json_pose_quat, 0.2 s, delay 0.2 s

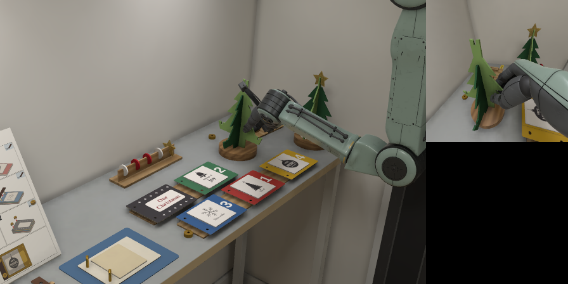R 191 -458 95, 25 -59 -77, -89 -45 6, 0, tips 20 45 148, 31 63 149, 8 62 150, -13 52 67. Camera 979 1017 862, -37 -82 -44, -92 39 5
{"arm": {"position": [0.191, -0.458, 0.095], "rotation": [0.204, 0.807, -0.481, 0.275], "gripper": 0.000, "thumb": [0.020, 0.045, 0.148], "index": [0.031, 0.063, 0.149], "middle": [0.008, 0.062, 0.150], "ring": [-0.013, 0.052, 0.067]}}

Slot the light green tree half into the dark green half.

{"arm": {"position": [0.191, -0.457, 0.092], "thumb": [0.023, 0.069, 0.139], "index": [0.027, 0.051, 0.145], "middle": [0.007, 0.051, 0.143]}}
